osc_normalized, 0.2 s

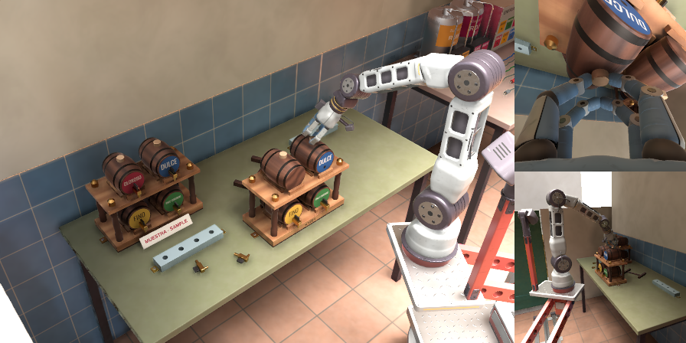R 652 -311 312, 48 -22 -85, 41 91 0, 17, tips 19 -16 145, 18 17 145, -18 5 141, -18 -5 141. Base. Camera 925 1134 1329, -5 -78 -63, -100 6 0

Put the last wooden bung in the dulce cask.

[0.000, 0.000, 0.000, 0.000, 0.000, 0.000, 0.72, 0.000, -0.095, 0.038, 0.000, 0.138, 0.057, 0.000, 0.089, 0.045, 0.000, -0.089, 0.045, 0.000, 0.000, 0.000]
